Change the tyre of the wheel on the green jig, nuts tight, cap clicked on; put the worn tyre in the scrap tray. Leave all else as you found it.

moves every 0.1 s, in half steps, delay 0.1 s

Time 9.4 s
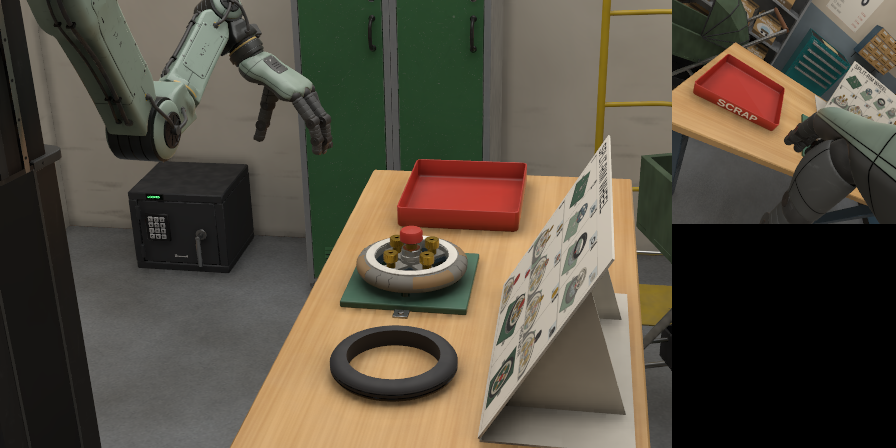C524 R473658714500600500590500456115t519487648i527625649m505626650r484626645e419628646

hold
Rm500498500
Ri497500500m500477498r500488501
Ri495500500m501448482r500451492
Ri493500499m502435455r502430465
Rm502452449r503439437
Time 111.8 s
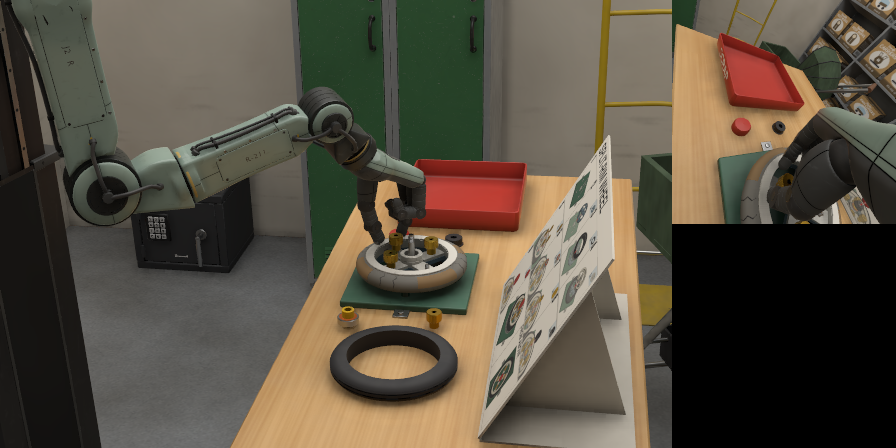C524 R515678650500600500584500554013t519534649i521579650m508552590r487549580e412633601

R511502484500524500500
R503500494500546500500
R498500502500554500500
R499500504500556498500
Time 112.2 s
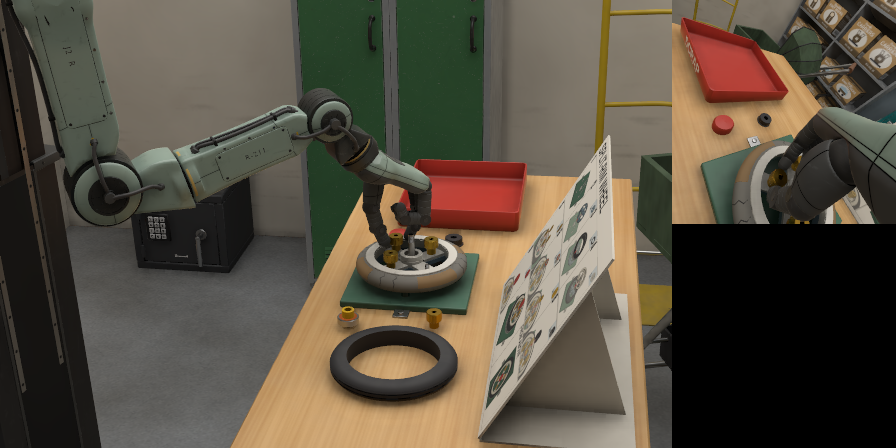C524 R517678648500600500595500533013t519534649i521579650m508553590r487549580e412633601

R500500500500556498500
R500500498500552500500
R500498500498534500500
hold
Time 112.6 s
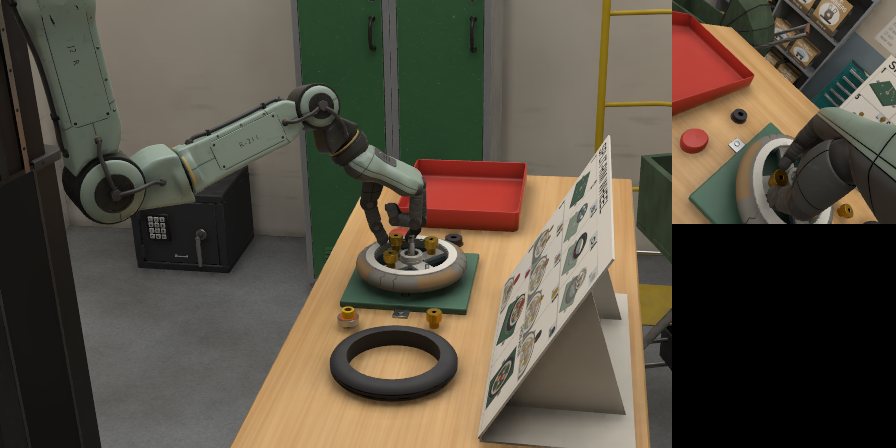C524 R517678648501600500600499494013t519533649i521579650m508553590r487549580e412633602

hold
hold
Rt500503500i500498500
Rt500504500i500497500
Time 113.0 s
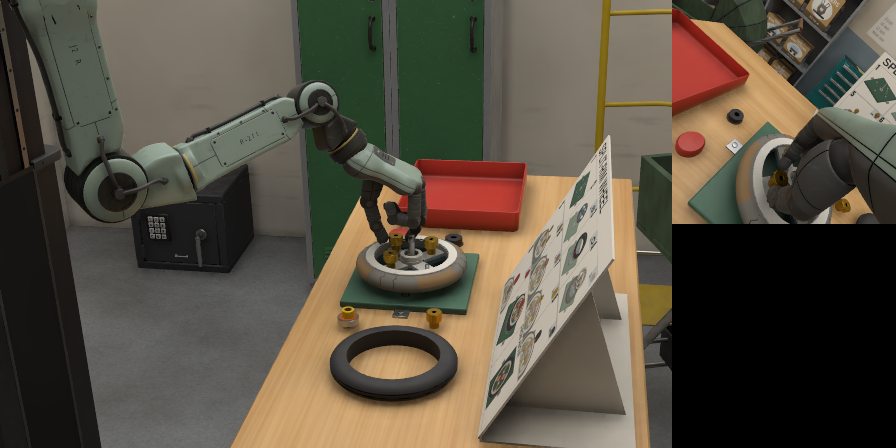C524 R517678648501600500600499492013t519534649i521579650m508553590r487549580e413633603

Rt500505500
Rt500499500i500497500
Rt500499500i500497501
Ri500497501
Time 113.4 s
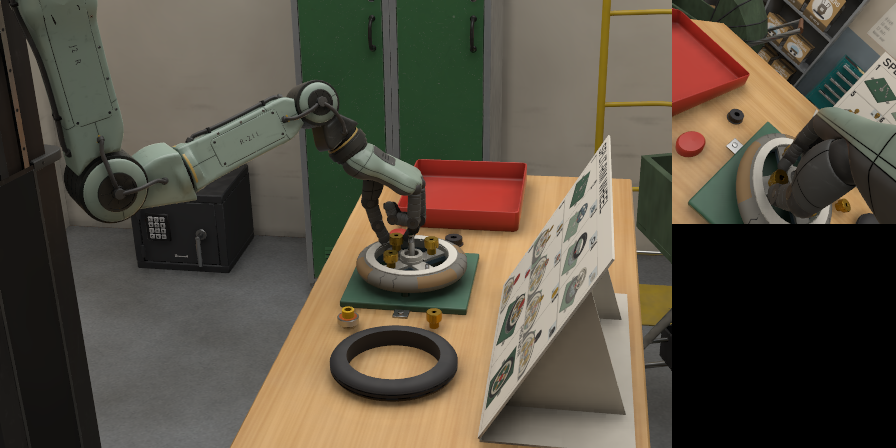C524 R517678648501600500600499492009t519536649i521575650m508552590r487549580e413633603

Ri500495500
Rt500504499i500496498m500500499r500500499
Rt501510498i502491497m500500497r500500497
Rt501516496i502486495m500499496r500500496
R500500500500486500500m500500496
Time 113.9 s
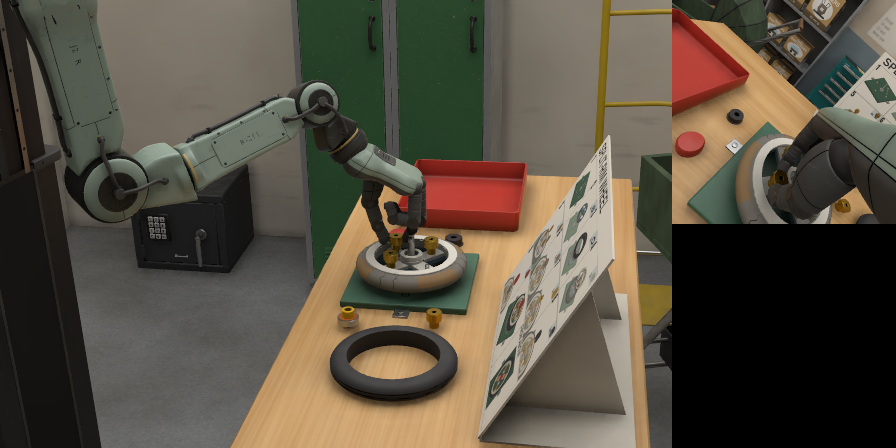C524 R517678648501600500600499492008t519536649i521573650m508553589r487549579e413633603

R500500500500464500500t501515496i502485495m500500496r500500497
R500500500500448500500m500500496r500500497
R500500500502442500500m500500496r500500497
R500500500502442500500m500500496r500500497
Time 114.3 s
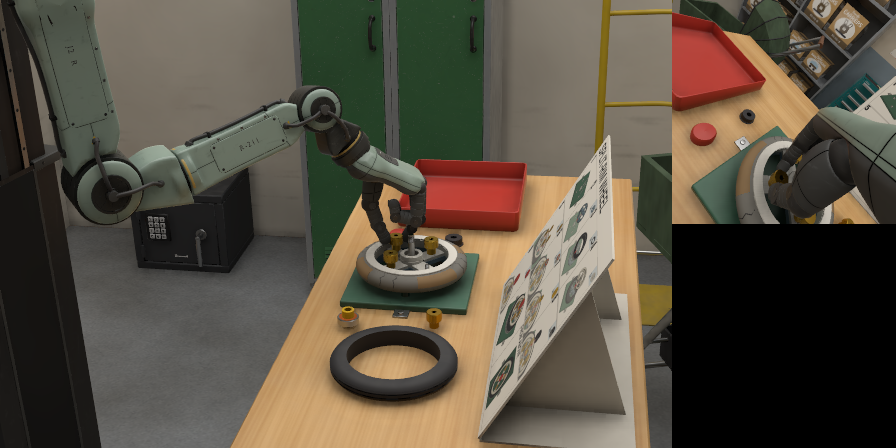C524 R517678648501600499599499515006t519537649i521572650m508553584r487549575e411633602

R500500498500444500500m500500496r500501497
R500500500500444500500
R500500500500442500500m500500497r500501497
R500500498500440500500
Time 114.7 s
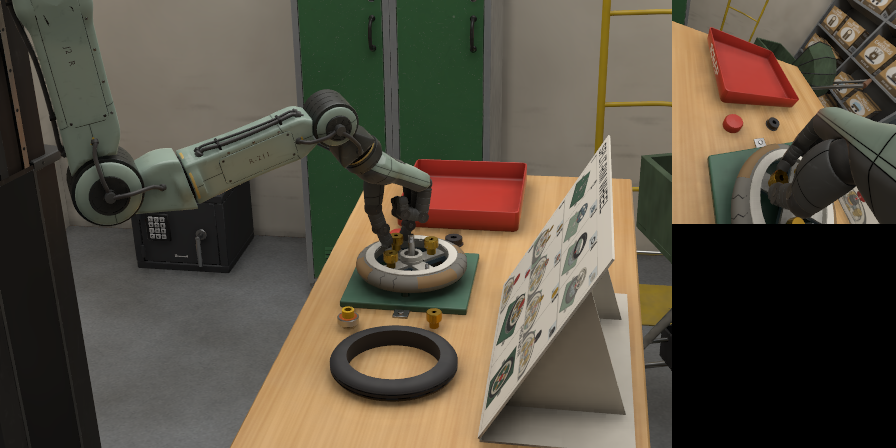C524 R517678648501600500583499555006t519537649i521572650m508553579r487549571e413633601

R500500498500436502500m500501497r500501497
R500500500500432502500
R500500500500428500500
R500500498500426500500
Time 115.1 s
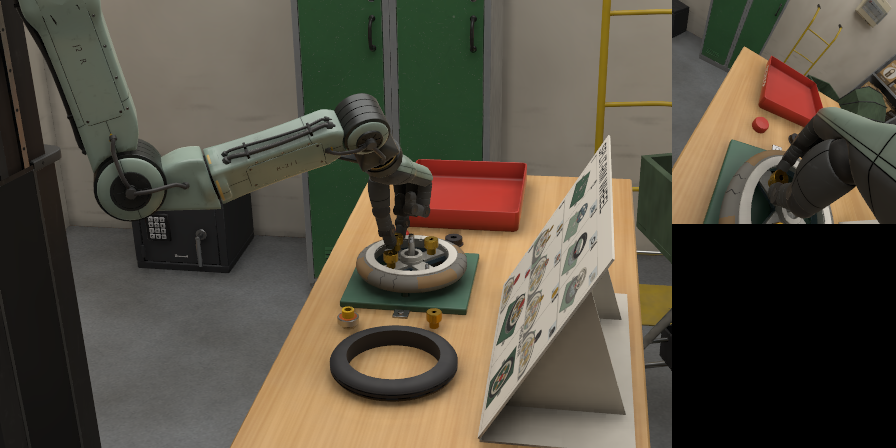C524 R517678648501600500548500588006t519537649i521572650m508553576r487551568e423632602

R502500498498426502500
R502498500498436502500
R500492500500464502500
R498490498
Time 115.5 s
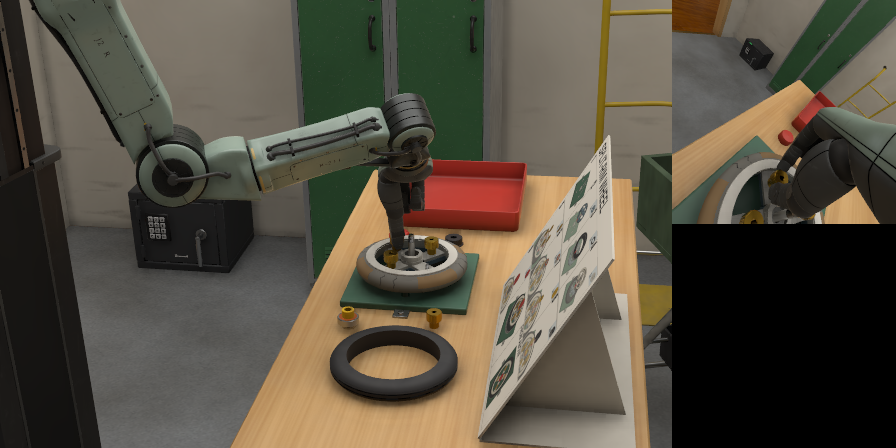C524 R517678648501600500497500600006t519537649i521572650m508554576r487551568e438628604

hold
R498496500
Rt503515496r500501500
hold
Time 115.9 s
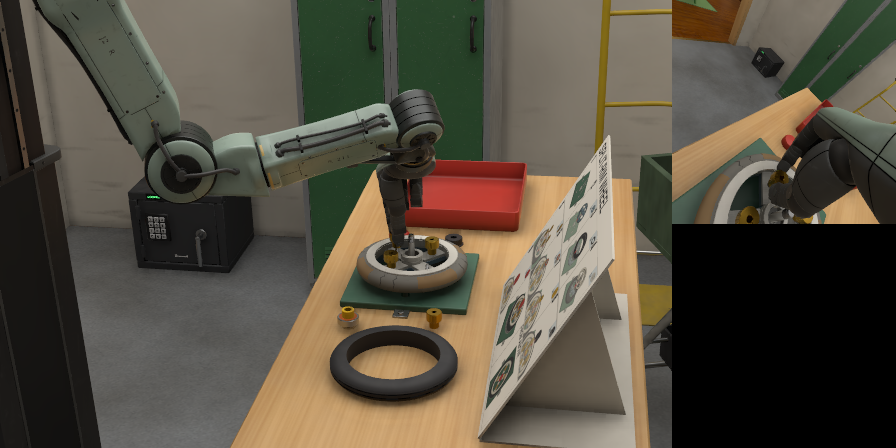C524 R517677648501600500492500600006t519537649i521572650m508554576r487551568e440627604

R500492500
R498470500
R498448500500502500500
R499434504500510500500
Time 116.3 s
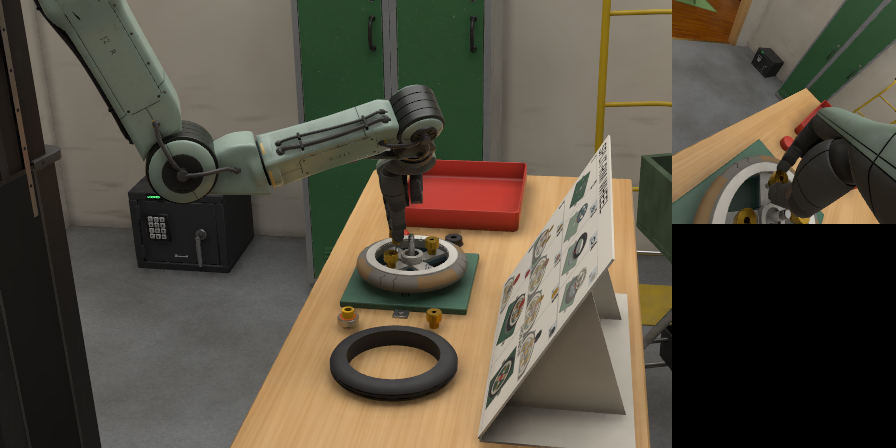C524 R517674648500600500492500600006t519537649i521572650m508554576r487552568e440627604

R495440515500522500500
R485468536500542502500
R478498553500558502500
R473518564500562500500
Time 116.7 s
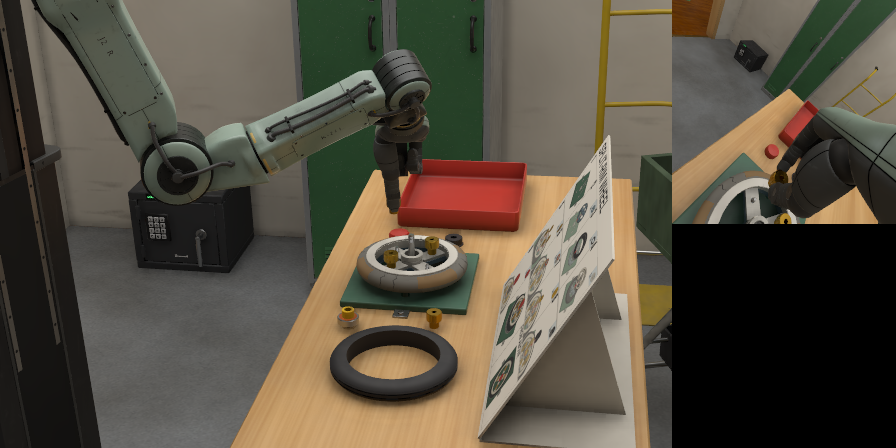C524 R516662652500600500511500599006t519537649i521572650m508554576r487552568e436628605

R471532568500562498500
R473542566500558498500
R476546561500554498500
R479548555502550498500
